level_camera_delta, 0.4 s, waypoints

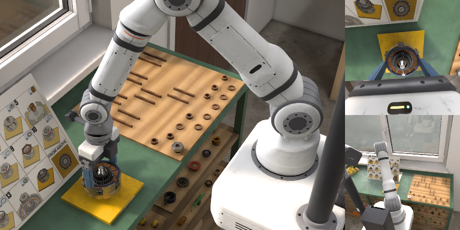R -161 1103 1026, 0 100 0, 51 0 86, 92. Base. Camera 1192, 1 66 75, 100 -2 0

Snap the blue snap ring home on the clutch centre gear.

R500500500500500500512 B500500500
